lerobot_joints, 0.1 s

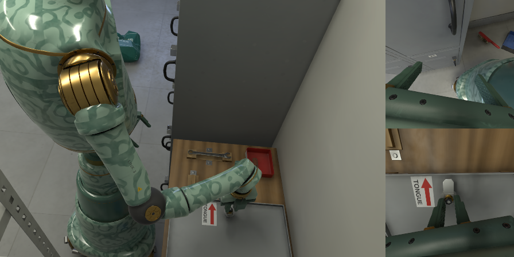R joints 15 33 -18 86 70 -109 143, 402 -358 927, 0 0 -100, 100 -9 0, 20. L joints -20 6 -12 56 -78 6 -133, 187 192 688, 54 -22 -81, -62 -76 -21, 110. Torso joints 532. Base. Camera 68 -761 1888, 23 60 -76, 96 -26 9
{"right_j1.pos": 14.7, "right_j2.pos": 33.1, "right_j3.pos": -18.1, "right_j4.pos": 85.7, "right_j5.pos": 70.3, "right_j6.pos": -108.9, "right_j7.pos": 142.6, "right_grip.pos": 18, "left_j1.pos": -20.0, "left_j2.pos": 5.5, "left_j3.pos": -12.1, "left_j4.pos": 55.7, "left_j5.pos": -77.6, "left_j6.pos": 6.5, "left_j7.pos": -133.2, "left_grip.pos": 100, "t1.pos": 531.8, "forward.pos": 0.0, "left.pos": 0.0, "turn_left.pos": 0.0}

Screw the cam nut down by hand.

{"right_j1.pos": 15.2, "right_j2.pos": 34.4, "right_j3.pos": -20.0, "right_j4.pos": 85.7, "right_j5.pos": 71.1, "right_j6.pos": -107.7, "right_j7.pos": 130.7, "right_grip.pos": 24, "left_j1.pos": -20.0, "left_j2.pos": 5.5, "left_j3.pos": -12.2, "left_j4.pos": 55.7, "left_j5.pos": -77.6, "left_j6.pos": 6.5, "left_j7.pos": -133.2, "left_grip.pos": 100, "t1.pos": 531.8, "forward.pos": 0.0, "left.pos": 0.0, "turn_left.pos": 0.0}
